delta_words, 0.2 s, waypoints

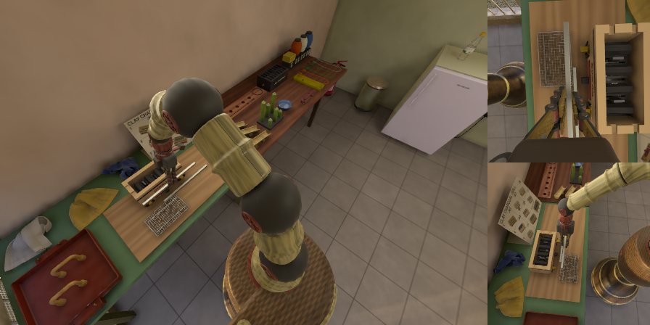R -343 790 459, -12 98 -16, -76 1 65, 11. Base. Camera 953, 0 82 58, 100 0 0

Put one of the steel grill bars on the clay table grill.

R left 89 up 1 away 54 tipaway 0 close 10 B500500500
